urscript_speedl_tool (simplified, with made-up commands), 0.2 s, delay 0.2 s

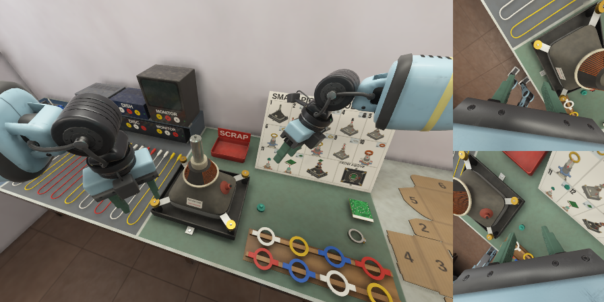R 168 358 352, -26 96 7, 79 17 58, 52. L -194 358 208, 0 100 0, 86 0 52, 56. Base. Head 0 44. Camera 553, 0 70 72, 100 0 0

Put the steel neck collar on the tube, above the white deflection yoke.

right: speedl(in_tool([-0.087, 0.264, 0.017, -0.26, -0.19, 0.78]), a=5)
right: rq_move(133)
left: speedl(in_tool([0.000, 0.000, 0.000, 0.00, 0.00, 0.00]), a=5)
left: rq_move(124)
set_base([0.000, 0.000, 0.00])
set_head([0.00, 0.00])
